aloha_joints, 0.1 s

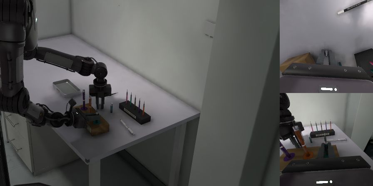R joints -5 8 -69 59 51 16 -151, 374 30 75, 92 33 -21, 34 -94 0, 9. L joints -3 1 -2 76 -2 -73 91, 412 217 15, 0 0 -100, 100 -5 0, 14. Torso joints 899. Base. Camera 204 -1387 998, 22 85 -48, 97 -22 6
[-0.060, 0.012, -0.028, 1.333, -0.034, -1.271, 1.585, 0.13, -0.096, 0.135, -1.200, 1.030, 0.892, 0.283, -2.633, 0.09, 0.899, 0.000, 0.000, 0.000]

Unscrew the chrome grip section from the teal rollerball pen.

[-0.062, 0.012, -0.028, 1.337, -0.034, -1.271, 1.585, 0.22, -0.096, 0.135, -1.200, 1.031, 0.889, 0.283, -2.631, 0.00, 0.899, 0.000, 0.000, 0.000]
